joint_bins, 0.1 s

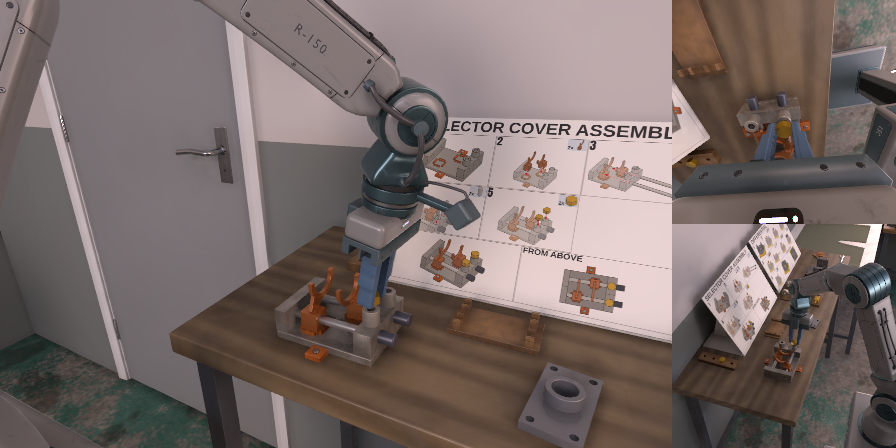R joints 20 21 -20 110 19 59 -136, 432 -232 94, 2 20 -98, -100 9 0, 21. Torso joints 472. Base. Camera -18 -437 373, 82 46 -35, 47 -88 -5

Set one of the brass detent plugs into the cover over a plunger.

128 128 128 128 128 127 128 0 128 128 128 128
